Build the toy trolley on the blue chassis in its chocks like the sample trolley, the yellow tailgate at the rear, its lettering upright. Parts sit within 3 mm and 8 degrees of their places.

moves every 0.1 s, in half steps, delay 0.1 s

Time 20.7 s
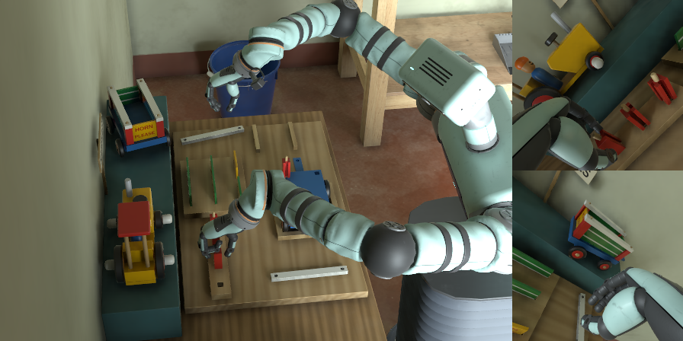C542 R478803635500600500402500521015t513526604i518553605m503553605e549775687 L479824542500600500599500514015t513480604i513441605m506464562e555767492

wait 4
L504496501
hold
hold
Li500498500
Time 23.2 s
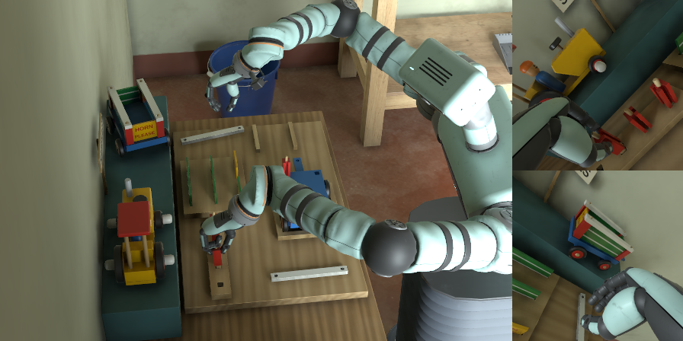C542 R478803635500600500402500521015t513526604i518553605m503553605e549775687 L479821542500600500599500513002t513470603i513448605m505463558e555766492

L533456515e511476504
L555460525e518470501
L575466534i502511496m500500498
L586474540
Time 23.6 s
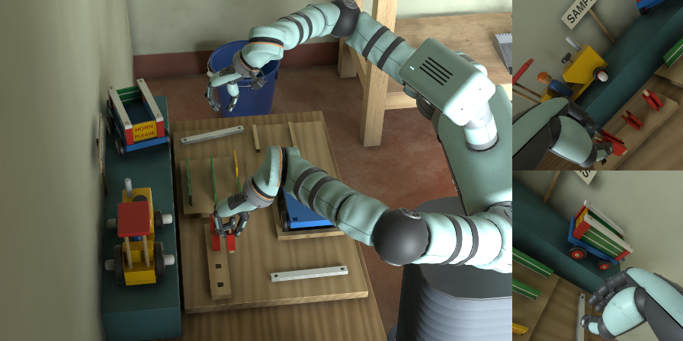C542 R478803635500600500402500521015t513526604i518553605m503553605e549774687 L488812546499600500599501513003t513471604i513448605m505463556e559759492

L591478543
L593484543t501488496m500499498
L593486543
L593490543500502498500
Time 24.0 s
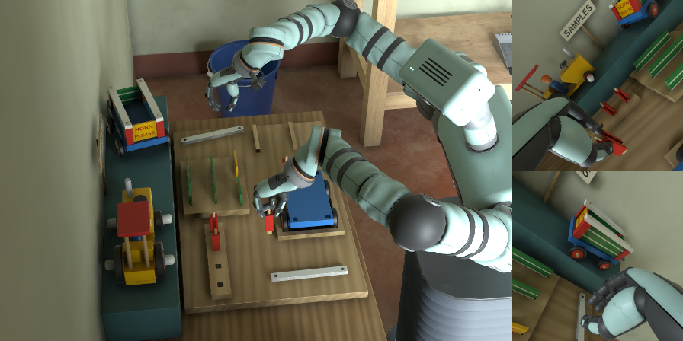C542 R478803635500600500402500521015t513526604i518553605m503553605e549775687 L507808556499600500599501513003t513471604i513449605m506463553e565751493

L593494543
L586498538e503484520
L575500536e488500514
L562502528e489500516
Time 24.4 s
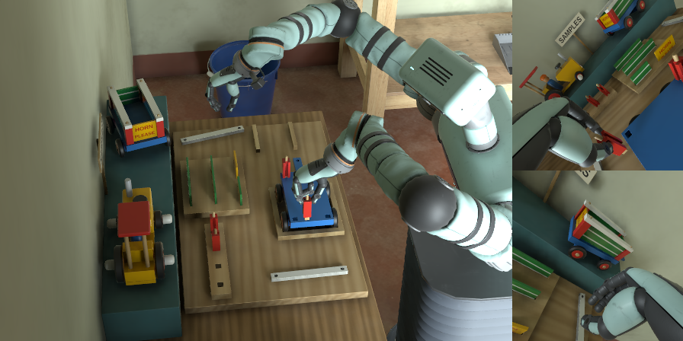C542 R478803636500600500402500521015t513526604i518553605m503553605e549775687 L526807565499600500599501513003t513471604i513449605m506462553e569745497

L548506522
L535506516
L522506508
L511504502502500500500
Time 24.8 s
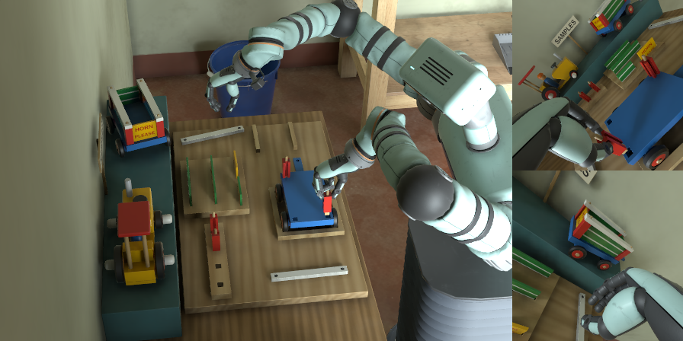C542 R478803636500600500402500521015t513526604i518553605m503553605e549775687 L535809570499600500599501513003t513471604i513449605m506462553e568743501

hold
L502498500
hold
hold
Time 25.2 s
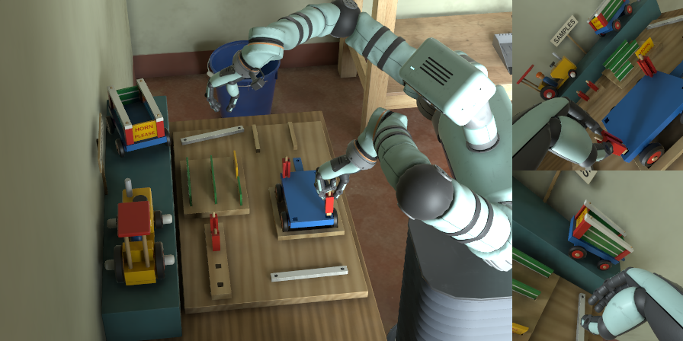C542 R478803635500600500402500521015t513526604i518553605m503553605e549775687 L536810570499600501599500513003t513471604i513449605m506462553e568743502

L502498498500500502500
L504500497499500504500
L504504499499500504500
L502510500
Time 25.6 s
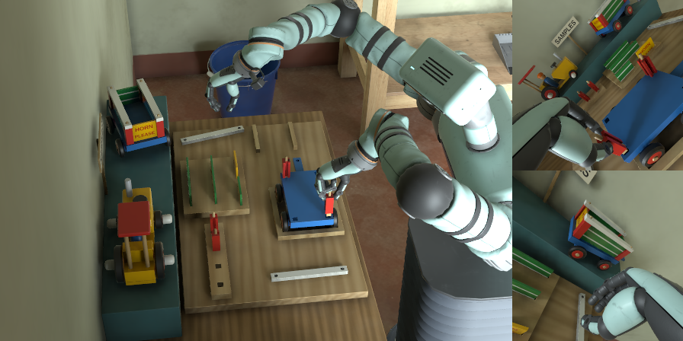C542 R478803635500600500402500521015t513526604i518553605m503553605e549775687 L536810570498600500599502513003t513471604i513449605m506462553e568743502

L502510500
hold
hold
hold
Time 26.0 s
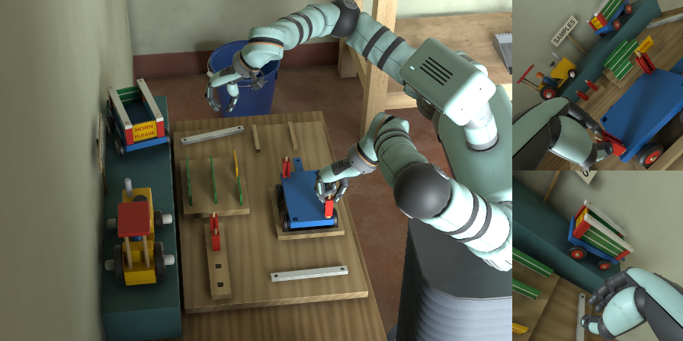C542 R478803635500600500402500521015t513526604i518553605m503553605e549775687 L536812570497600500599503513003t513471604i513449605m506462553e567743503

L504500497
L502504498500500502500t502491497i501508497
L502506498t500497499i500503499
L502504500t500501500i500499500
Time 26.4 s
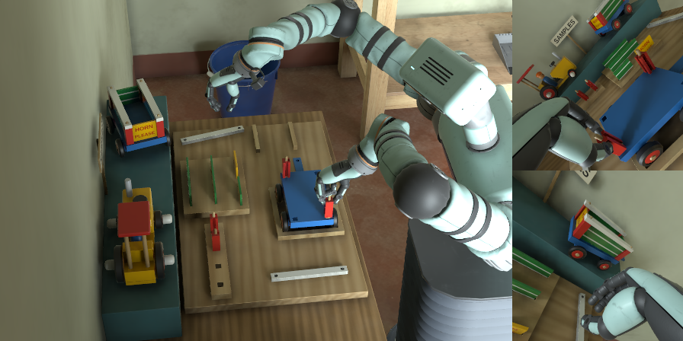C542 R478803635500600500402500521015t513526604i518553605m503553605e549775687 L536813570496600500599504513003t513471604i513448605m506462553e567743503

L502500500502500500500i500499500
Lt500502500i500498500
Lt500502500i500498500
Lt500504500i500496500
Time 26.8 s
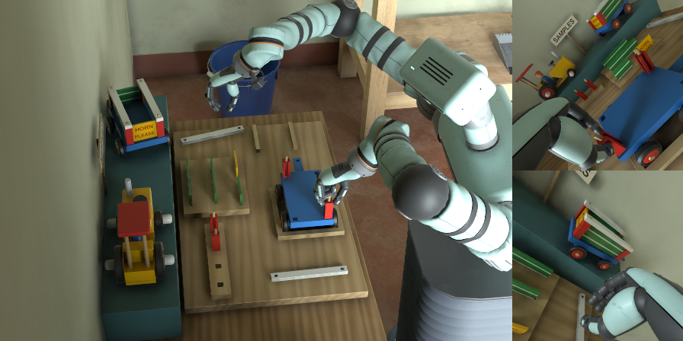C542 R478803635500600500402500521015t513526604i518553605m503553605e549775687 L536814570496600501599503513007t513473604i513446605m506462553e567744502

Lt500505500i500497500m500500502
Lt500505500m500501505
L504492499m500502506
L504482499i500499500m500501506
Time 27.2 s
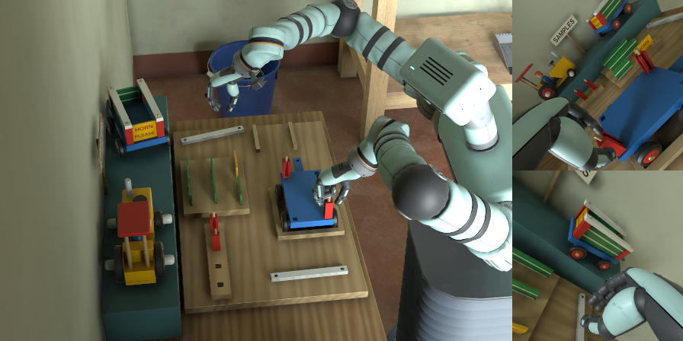C542 R478803636500600500402500521015t513526604i518553605m503553605e549775687 L536814570497600501599503513013t513478604i513443605m506463556e567744502

L500466498m500500505
L493450497m500500502e501508484
L474446492m500500502e492518477
L449450484e490520479
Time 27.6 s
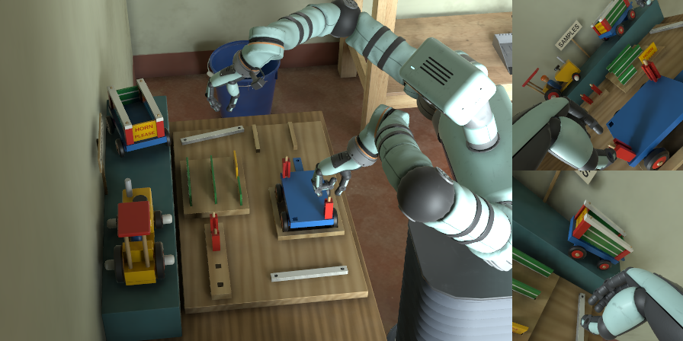C542 R478803636500600500402500521015t513526604i518553605m503553605e549775687 L534806570496600501599503513014t513479604i513442605m506464561e569743500

L429462478500498500500e485526482
L415474476500498500500
L407486475
L406496473498500500500
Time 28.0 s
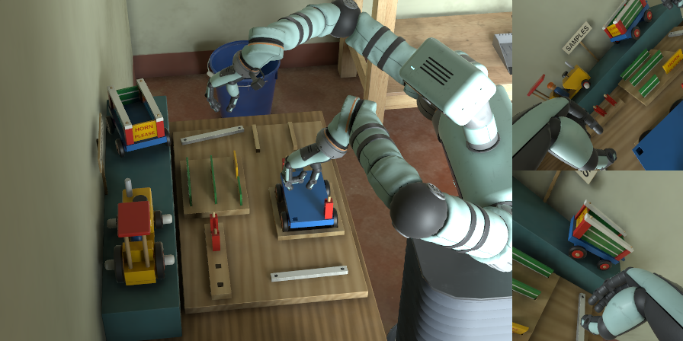C542 R478803635500600500402500521015t513526604i518553605m503553605e549775687 L517799565498600501599502513014t513479604i513442605m506464562e566748496

L406506473498500500500
L407514475500500500500
L408524475
L411532477
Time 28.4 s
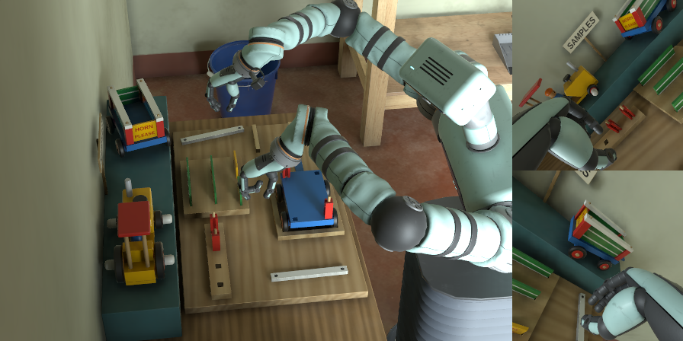C542 R478803635500600500402500521015t513526604i518553605m503553605e549775687 L496801559500600500599500514014t513479604i513442605m506464562e559756497

L421542479500498502500
L436550483500498500500
L455556487
L479558494
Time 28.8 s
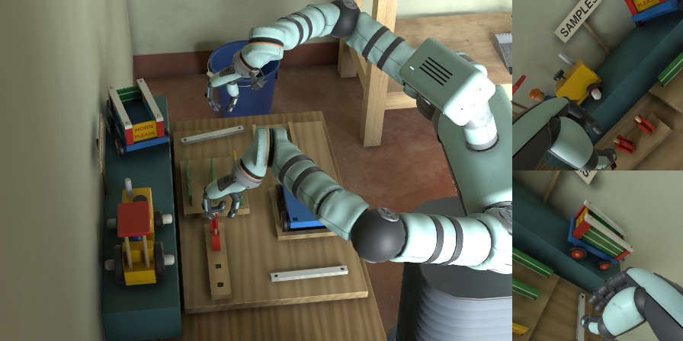C542 R478803635500600500402500521015t513526604i518553605m503553605e549775687 L479811555501600500599499514014t513479604i513442605m506464562e552766500

L494552499
L502542500
L504528499
L502516500
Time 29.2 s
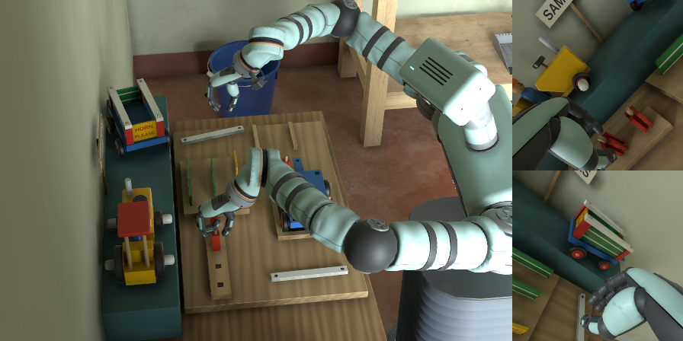C542 R478803635500600500402500521015t513526604i518553605m503553605e549774687 L477823554500600500599500514014t513479604i513442605m506464562e549772499

L502506502
hold
L504498499
hold
Lt500501500i500499500
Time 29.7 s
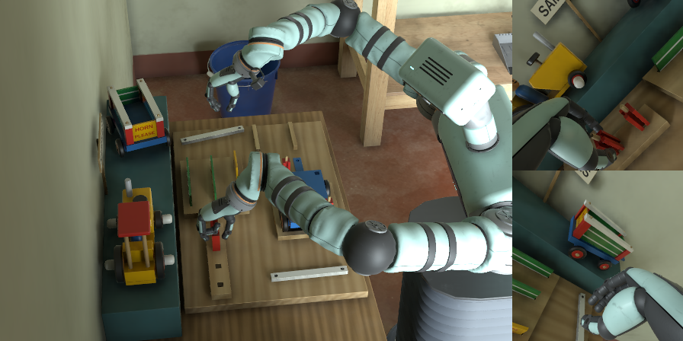C542 R478803635500600500402500521015t513526604i518553605m503553605e549774687 L477825555500600500599500514014t513479604i513442605m506464562e548774499

Lt500496500i500503500
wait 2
Lt500497500i500503500
Li500503500
Lt500497500i500503500
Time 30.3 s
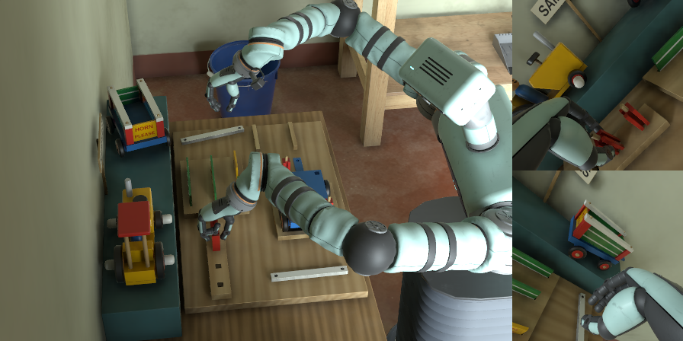C542 R478803635500600500402500521015t513526604i518553605m503553605e549774687 L477825555500600500599500514009t513475604i513444605m506464562e548774499

Li500503500
Lt500497500i500503500
Lt500501500i500499500
Lt500496499i500504499
Lt501491497i502509497m500500498
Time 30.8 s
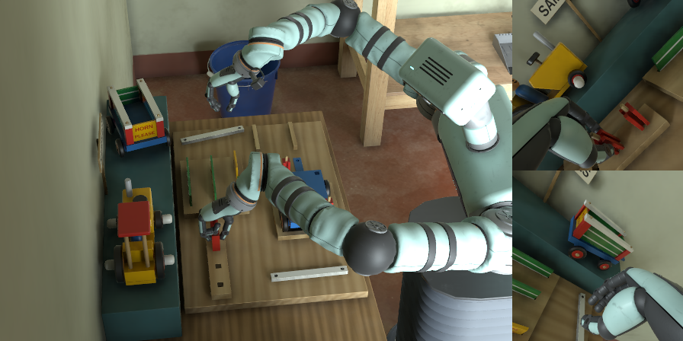C542 R478803635500600500402500521015t513526604i518553605m503553605e549774687 L477825555500600500599500514006t513473604i513447605m506464562e548774499

Lt501488496i502512496m500500497
L502492500
L502484500t501489496i501511496m500500497
L504472499t501489497m500500497
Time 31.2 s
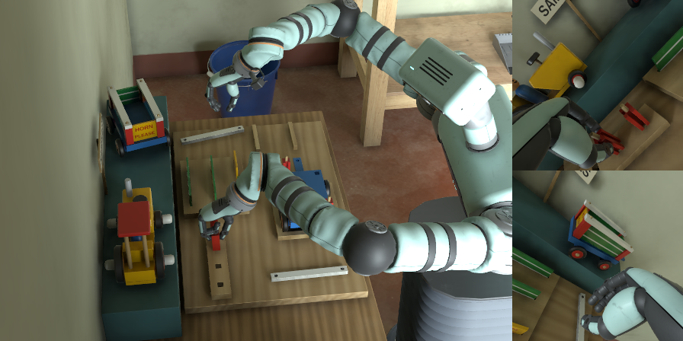C542 R478803635500600500402500521015t513526604i518553605m503553605e549775687 L477824555500600500599500514003t513472604i513448605m506464559e548774499

L504458499
L517450503m500500497
L538450510
L562454518e519464495
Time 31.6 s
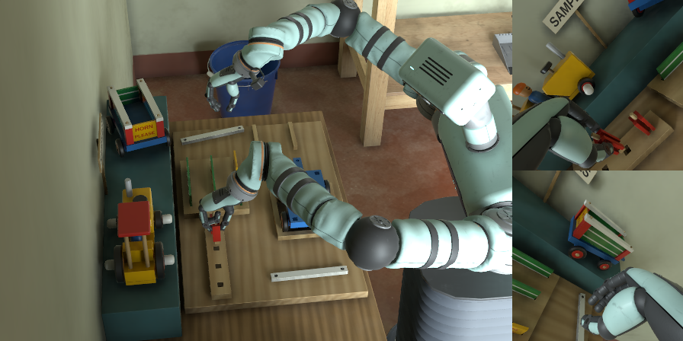C542 R478803635500600500402500521015t513526604i518553605m503553605e549774687 L478817555500600500599500514003t513472604i513449605m506464556e550770499

L583462524500502500500m500499498e525456494
L596472528e525460494
L598482530
L592490527
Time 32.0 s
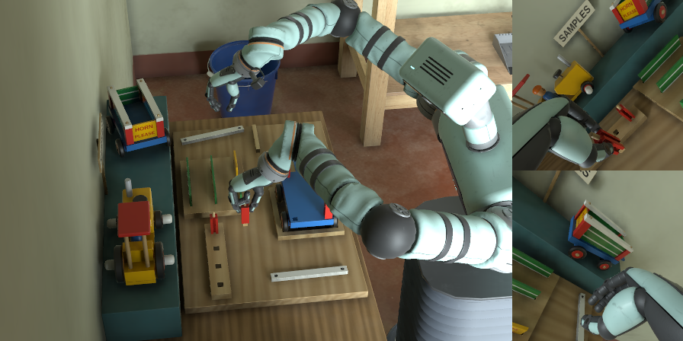C542 R478803636500600500402500521015t513526604i518553605m503553605e549774687 L495809560499600500599501513004t513472604i513449605m506463554e556760497

L583496524
L568500521
L556504517
L539508512
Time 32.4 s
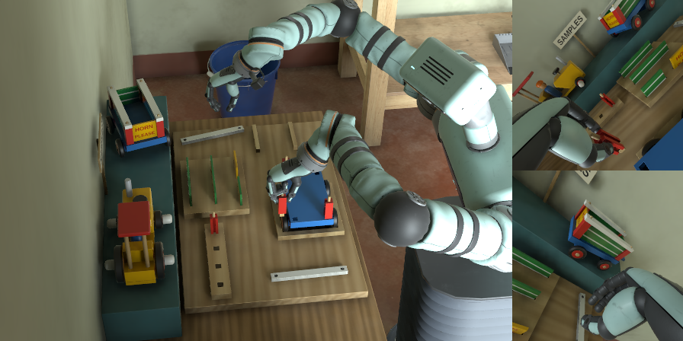C542 R478803635500600500402500521015t513526604i518553605m503553605e549774687 L513808566499600500599501513004t513472604i513449605m506463553e560754498

L521508506
L511506502
hold
hold
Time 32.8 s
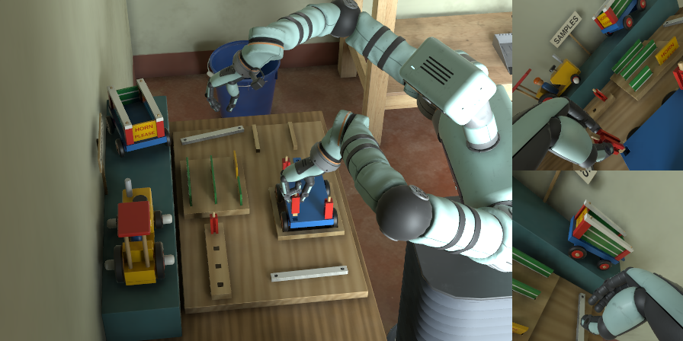C542 R478803635500600500402500521015t513526604i518553605m503553605e549774687 L518810568499600500599501513004t513472604i513449605m506463553e561752499

hold
L504504497
L504510497500498500500
L504514497
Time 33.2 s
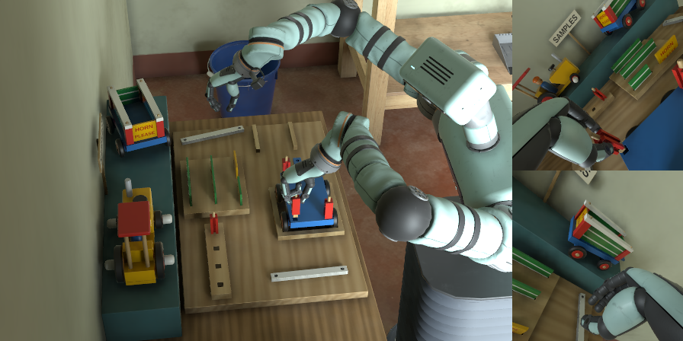C542 R478803635500600500402500521015t513526604i518553605m503553605e549774687 L518811568500600500599500514004t513472604i513449605m506463553e560753499

L504514499
hold
L502500500
hold
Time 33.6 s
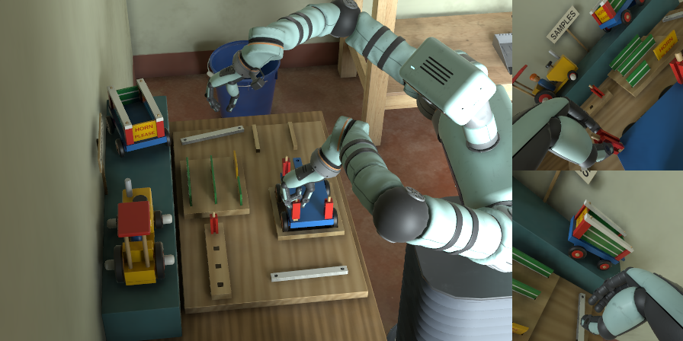C542 R478803635500600500402500521015t513526604i518553605m503553605e549774687 L518814568500600500599500514004t513472604i513449605m506463553e560753499

hold
L502500500
L502504500t500491497i501508497
L502506498t500497499i500503499
L502504498t500501500i500499500
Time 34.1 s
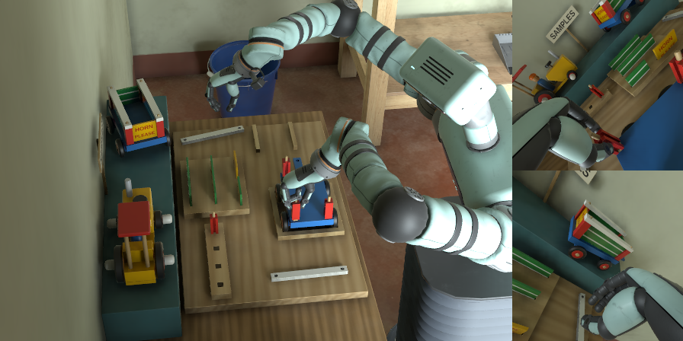C542 R478803635500600500402500521015t513526604i518553605m503553605e549774687 L518815568500600500599500514004t513472604i513449605m506463553e559754499

Lt500502500i500499500
Lt500502500i500498500
Lt500502500i500498500
Lt500503500i500497500
Lt500505500m500501503
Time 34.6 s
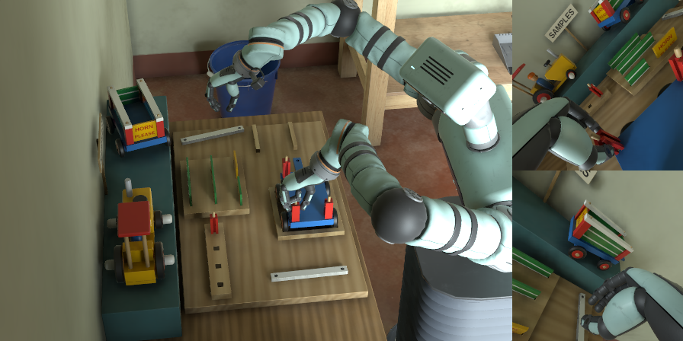C542 R478803635500600500402500521015t513526604i518553605m503553605e549774687 L518816568500600500599500514008t513474604i513446605m506463553e559754499

Li500497500m500500505
L504490499m500501506
L504478499m499500505
L500460500i500499501m499500504
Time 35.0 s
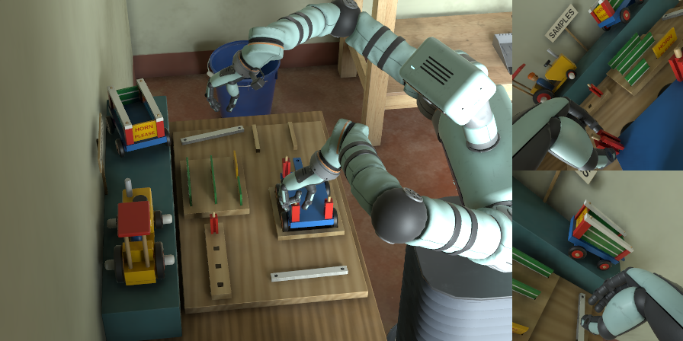C542 R478803635500600500402500521015t513526604i518553605m503553605e549774687 L518815568500600500599500514013t512479604i513442605m506463558e559754499

L496446499m500500502
L473442498m500500502
L445446497
L418460498
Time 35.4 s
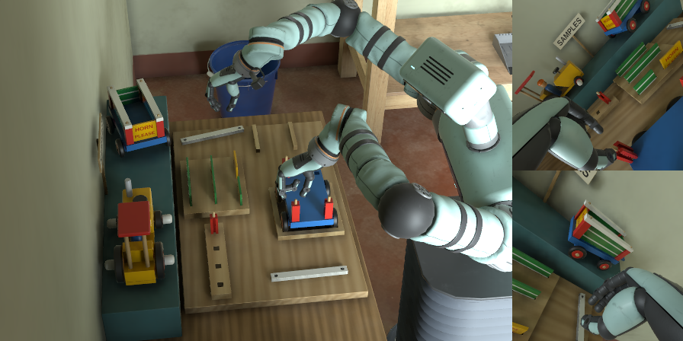C542 R478803635500600500402500521015t513526604i518553605m503553605e549774687 L515805568500600500599500514014t512479604i513441606m505464562e561751499

L400476499
L396496497
L398516497
L408538497
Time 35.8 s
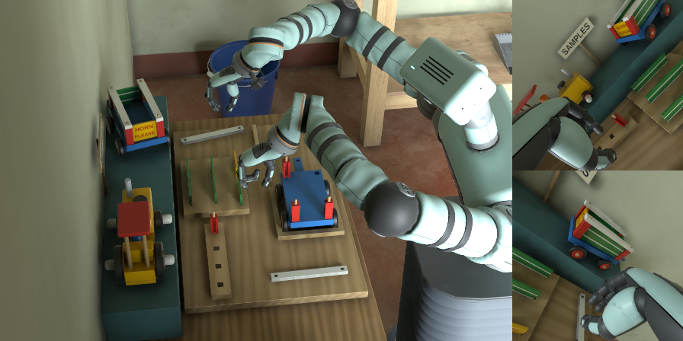C542 R478803635500600500402500521015t513526604i518553605m503553605e549774687 L494800567501600500599499514014t512479604i513441606m505464562e555756505

L425558499
L449568499501502504500
L471570499
L489562498
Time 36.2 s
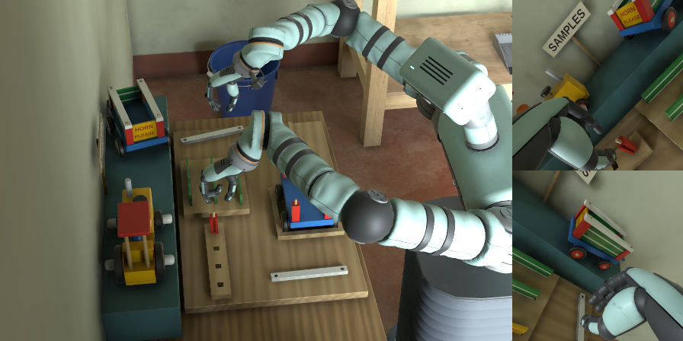C542 R478803636500600500402500521015t513526604i518553605m503553605e549774687 L477811567501600500599499514014t512479604i513441606m505464562e547767511

L500550498
L502534500500500500500
L502518500
L504508499
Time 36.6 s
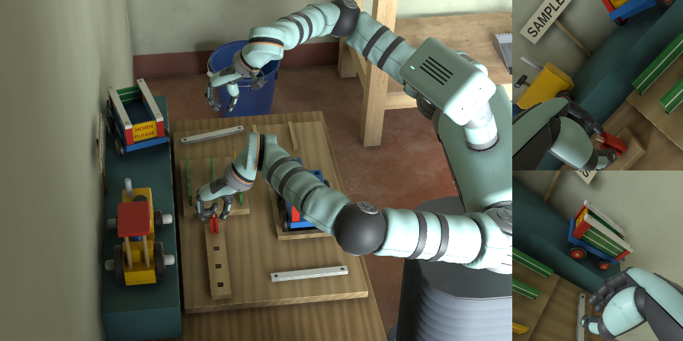C542 R478803635500600500402500521015t513526604i518553605m503553605e549774687 L475823567500600500599500513014t512479604i513441606m505464562e545773510

L504502499
hold
hold
Li500503500
Lt500496501i500506500
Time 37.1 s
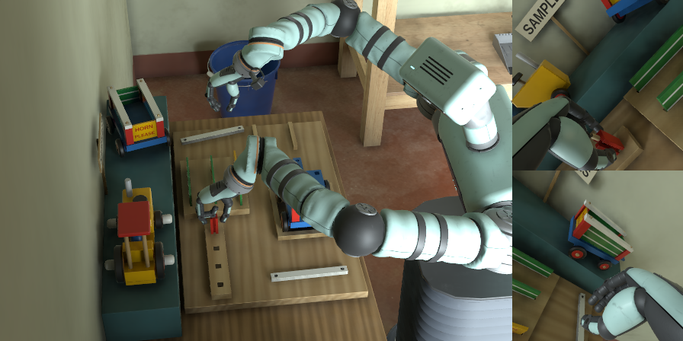C542 R478803636500600500402500521015t513526604i518553605m503553605e549774687 L475825567500600500599500513014t512479604i513441606m505464562e545774510

Li500506500
Lt500496500i500507499
Lt500494500i500507500
Li500506500
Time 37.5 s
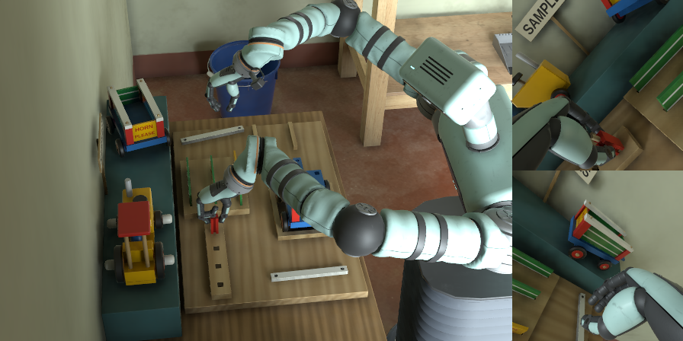C542 R478803636500600500402500521015t513526604i518553605m503553605e549774687 L475825567500600500599500513007t513476605i513448605m505464562e545774510

Lt500498499i500502499
Lt501493498i501507497m500500499
Lt501488496i502512495m500500497
Lt501486495i502513495
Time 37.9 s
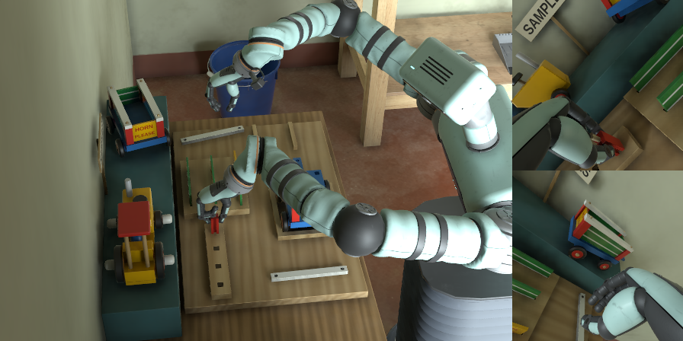C542 R478803636500600500402500521015t513526604i518553605m503553605e549774687 L475825567500600500599500513005t512474605i513450605m505464562e545774510

Lt501485495i502513495m500500497
L504490499m500500497
L504482499t502487496
L504468499m500500497
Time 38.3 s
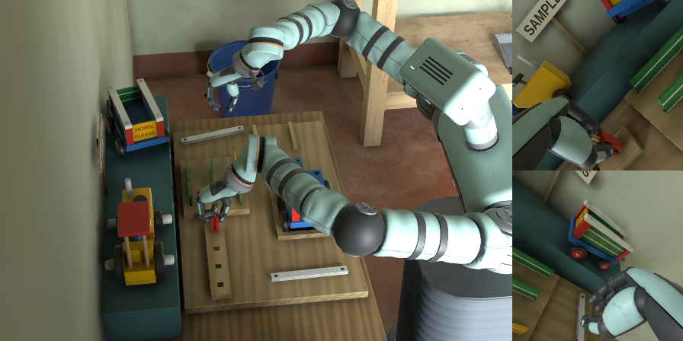C542 R478803636500600500402500521015t513526604i518553605m503553605e549774687 L475824567500600500599500513004t512473604i513450605m505463558e545773510

L506452501500504500500
L520438509500514500500
L536432520500526500500m500500498
L552438532500540500500
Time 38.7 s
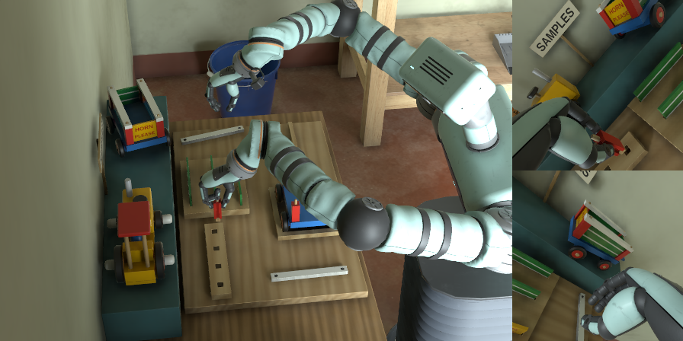C542 R478803636500600500402500521015t513526604i518553605m503553605e549774687 L478813569500600500600500506004t513473604i513451605m505463556e547770510

L566452540500552500500
L572466542500556500500m500499498
L575478546500558500500e505504481
L573488546500558500500
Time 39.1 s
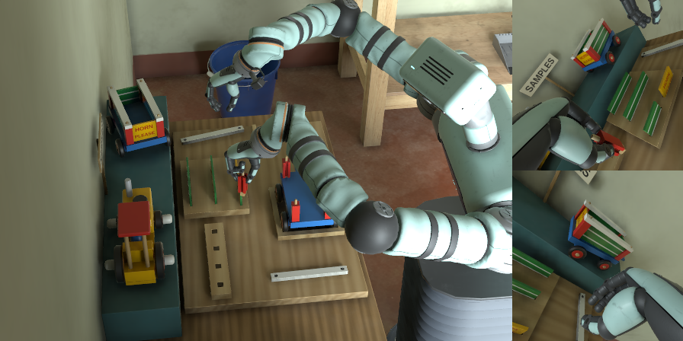C542 R478803635500600500402500521015t513526604i518553605m503553605e549774687 L492804578499600499594501467004t513473604i513451605m505463554e549767505

L573494546500558498500
L575498546500560498500
L575502546502560498500
L573508546502558498500
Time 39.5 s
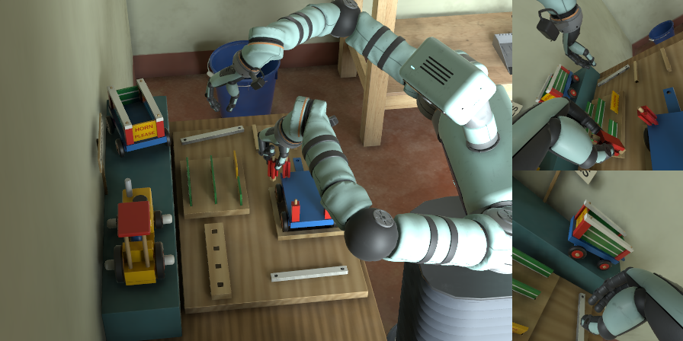C542 R478803636500600500402500521015t513526604i518553605m503553605e549774687 L508803589499600499570500429004t513473604i513451605m505462553e549769503

L573510546500556498500
L568512543500554500500
L561514538502548500500
L552516532502540498500
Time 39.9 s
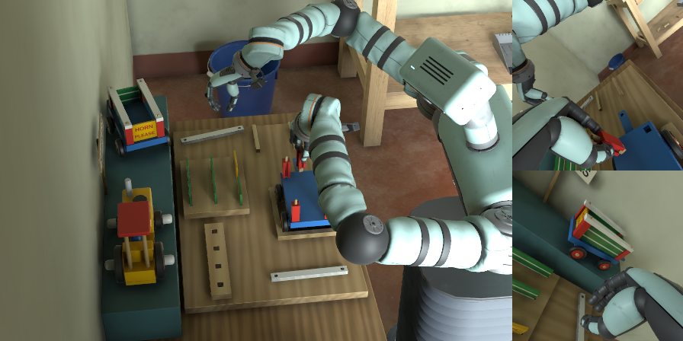C542 R478803636500600500402500521015t513526604i518553605m503553605e549774687 L523806599498600499535500406004t513473604i513451605m505462553e546774506

L541514524500532498500
L527512516500522498500
L518510509500512500500
L511506502
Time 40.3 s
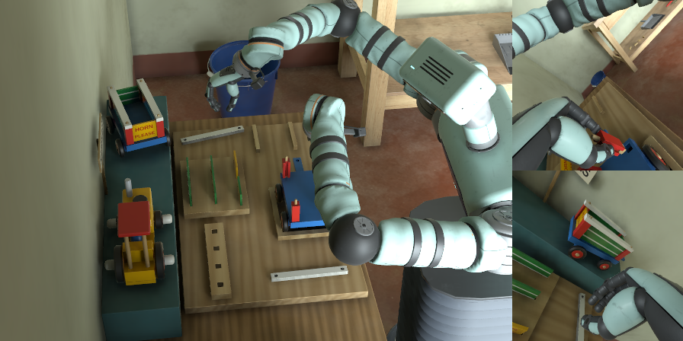C542 R478803636500600500402500521015t513526604i518553605m503553605e549774687 L531809604499600499514500401004t513473604i513451605m505462553e543779510

L504502499502502500500
L502498498
hold
hold
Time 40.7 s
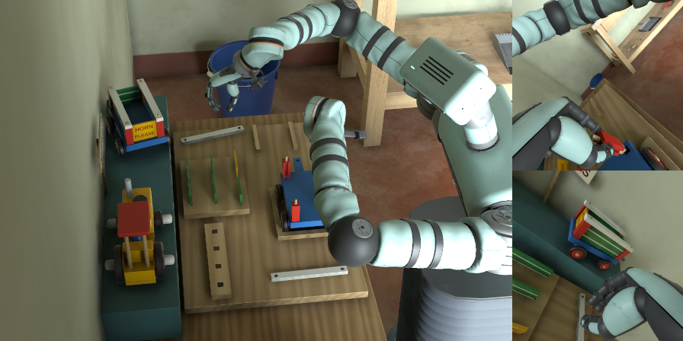C542 R478803636500600500402500521015t513526604i518553605m503553605e549774687 L531810604499600500513500401004t513473604i513451605m505462553e543781510

hold
L504504499498496500500
L502512502498494500500
L502514502500496500500
L502512500
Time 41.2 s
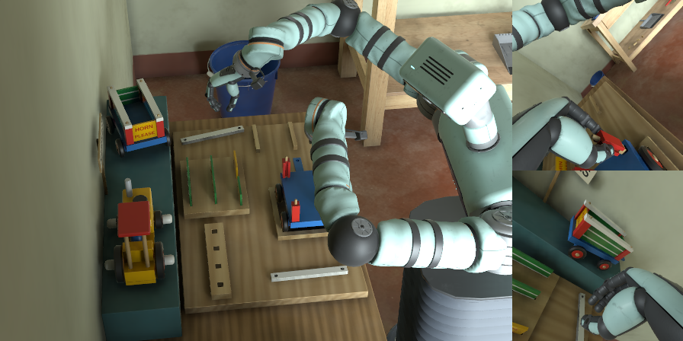C542 R478803636500600500402500521015t513526604i518553605m503553605e549774687 L531812605499600499515499401004t513473604i513451605m505462553e543781510

L502506498
hold
hold
L502502498
L502506498t501490497i502510496
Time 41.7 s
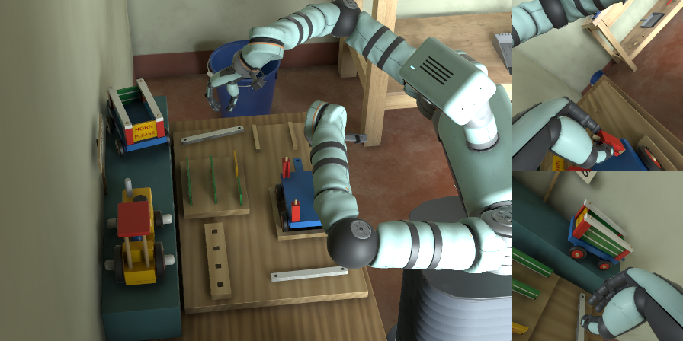C542 R478803636500600500402500521015t513526604i518553605m503553605e549774687 L531814604499600499516500401004t513473604i513451605m505462553e543782510

L504506497t500497499i500504499
L504504497t500501500i500499500
L502502498t500501500i500499500
Lt500501500i500498500
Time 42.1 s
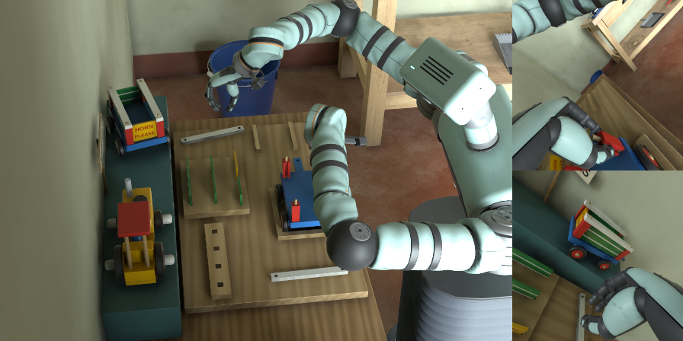C542 R478803636500600500402500521015t513526604i518553605m503553605e549774687 L531816604500600500516500401006t512475604i513450605m505462553e542783510

Lt500502500i500498500
Lt500506500i499493500m500500501
Lm500500503
Lt501503500i500495500m500500504
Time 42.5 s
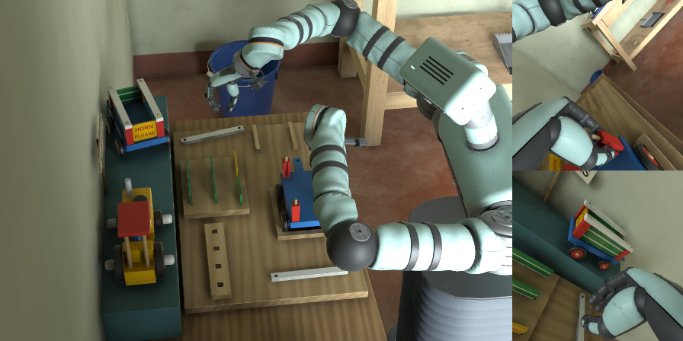C542 R478803636500600500402500521015t513526604i518553605m503553605e549774687 L531816604499600499516500401010t512477604i513446605m505462553e542783510

L504494499m500501507
L504484499m500501505
L502474498m500499503
L501456496m500500502
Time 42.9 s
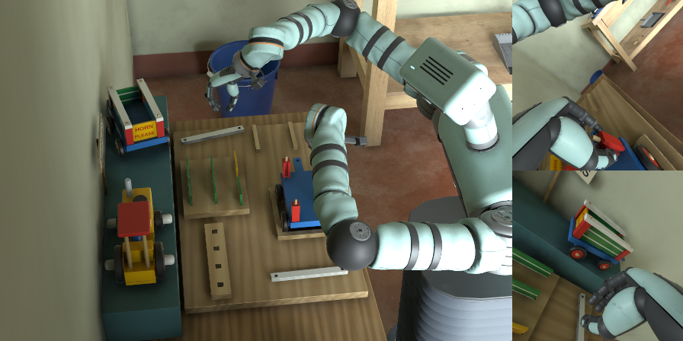C542 R478803636500600500402500521015t513526604i518553605m503553605e549774687 L531815604499600499516500401015t513480604i513441605m505463560e543782510

L502442489
L500444465
L497452438m500500501
L495464414
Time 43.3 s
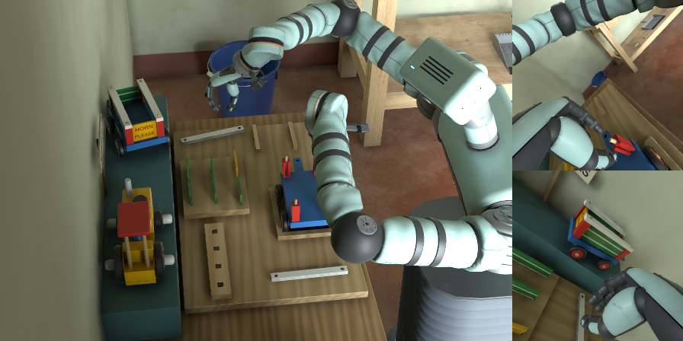C542 R478803636500600500402500521015t513526604i518553605m503553605e549774687 L531804601499600499516500401015t513480604i513441605m505463561e545777508

L495476397
L494486392
L493492390
L493498390
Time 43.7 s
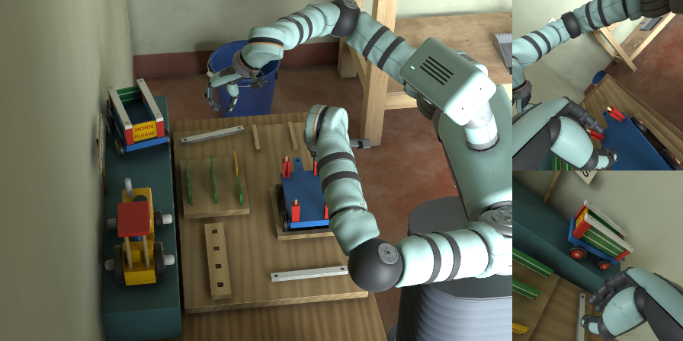C542 R478803635500600500402500521015t513526604i518553605m503553605e549774687 L530799583499600500516500401016t513480604i513441605m505463562e552777490

L494502392
L494504392500502498500
L494506392
L494506395
